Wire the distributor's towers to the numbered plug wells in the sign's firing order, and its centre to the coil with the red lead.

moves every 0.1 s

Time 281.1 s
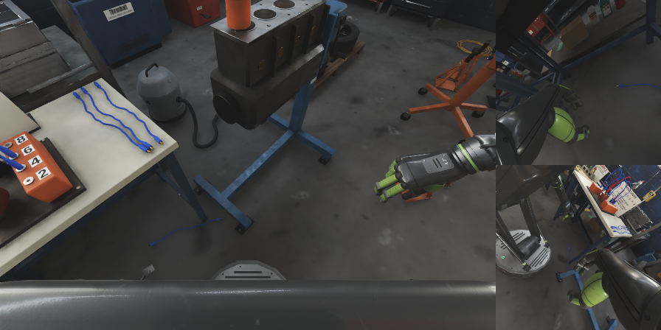C557 R586615301500600500400500498040t515519624i524575626m506575625r490540566l479539560e633546238 L394725256499600500594501465040t515481624i523426625m507425625r490459566l479460559e450623206 E500557

B501502493
B503504483
B504505472
B504507462
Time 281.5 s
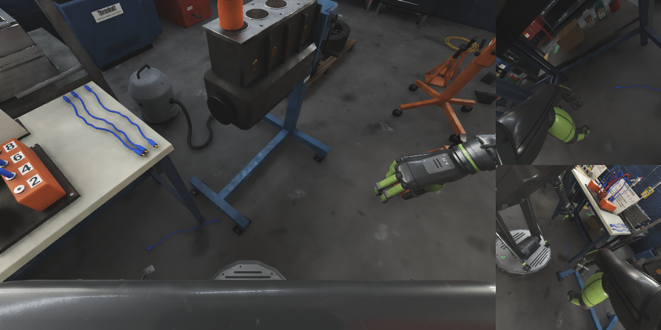C557 R587615300500600500400500498040t515519624i524575626m506575625r490540566l479539560e634546237 L395725255500600500593500464040t515481624i523426625m507425625r490459566l479460559e452623205 E500557

B504509454
B505511446
B507512438
B508513432
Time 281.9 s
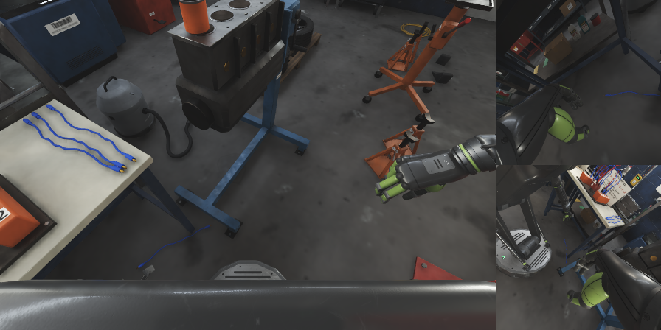C557 R587615301500600500400500498040t515519624i524575626m506575625r490540566l479539560e634546238 L395725255499600500594500465040t515481624i523426625m507425625r490459566l479460559e451623206 E500557

B508514428
B508515424
B509515421
B509515420
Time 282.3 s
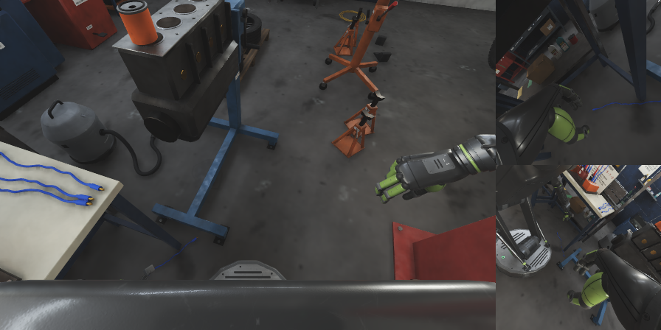C557 R587615301500600500400500498040t515519624i524575626m506575625r490540566l479539560e634546238 L395725255499600500593500464040t515481624i523426625m507425625r490459566l479460559e451623205 E500557

B509515421
B509515423
B509515426
B508514430
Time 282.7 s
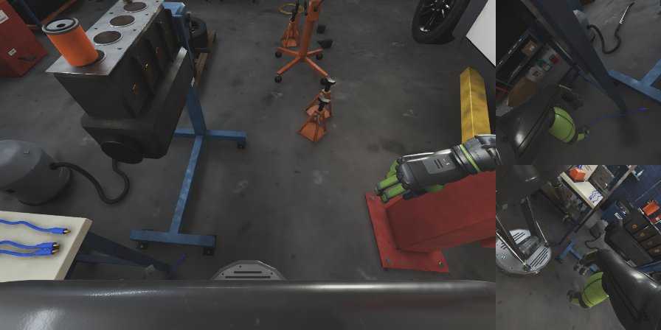C557 R587615301500600500400500498040t515519624i524575626m506575625r490540566l479539560e634545238 L395725255500600500593500465040t515481624i523426625m507425625r490459566l479460559e452623205 E500557

B507512435
B506511441
B505510449
B504508458
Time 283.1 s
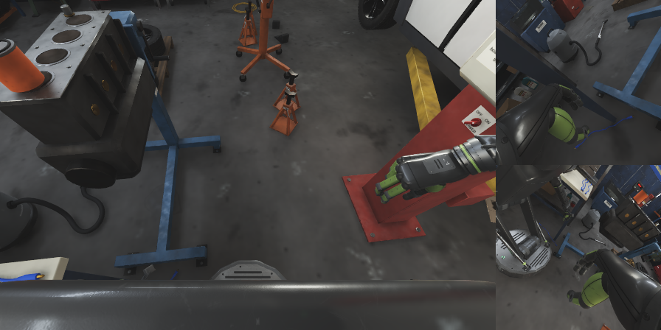C557 R587615300500600500400500498040t515519624i524575626m506575625r490540566l479539560e634545237 L395725255499600500593500465040t515481624i523426625m507425625r490459566l479460559e452623205 E500557

B504506467
B503505477
B501503486
hold
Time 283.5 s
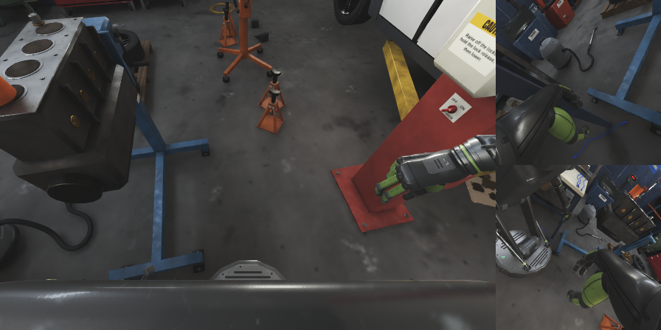C557 R587615300500600500400500498040t515519624i524575626m506575625r490540566l479539560e634545237 L395725255500600499593500465040t515481624i523426625m507425625r490459566l479460559e452623205 E500557

hold
hold
hold
hold
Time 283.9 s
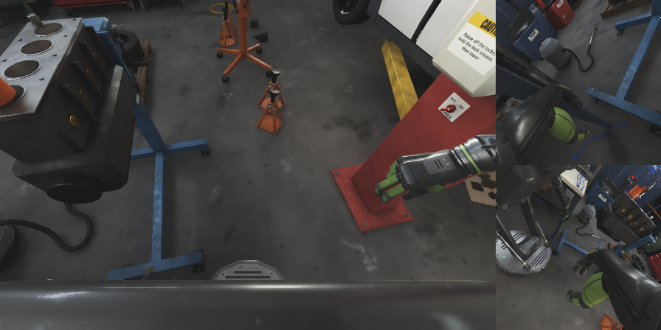C557 R587615301500600500400500498040t515519624i524575626m506575625r490540566l479539560e634546237 L395725255499600500593500465040t515481624i523426625m507425625r490459566l479460559e451623205 E500557

hold
R499503501e500504500 L499504500e500504500
R499510500e500511500 L499511500e500511500
R499518500e500518500 L500518501e500518501
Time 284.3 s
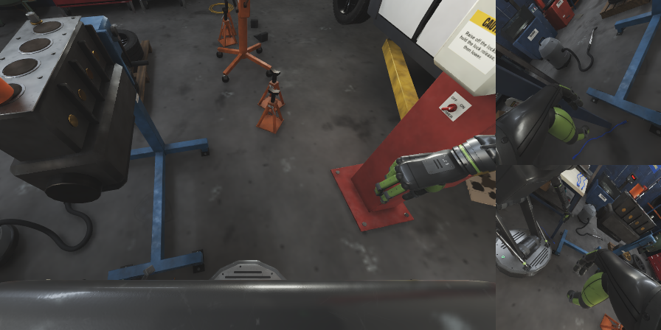C557 R587615300500600500400500498040t515519624i524575626m506575625r490540566l479539560e634546237 L395725255500600500593500464040t515481624i523426625m507425625r490459566l479460559e452623205 E500557

R499523500e500521501 L500523500e501522503
R499524500e500522501 L499525500e501523504
R499522501e500522500 L499524500e501522502
R499519501e500521500 L500520501e500521499
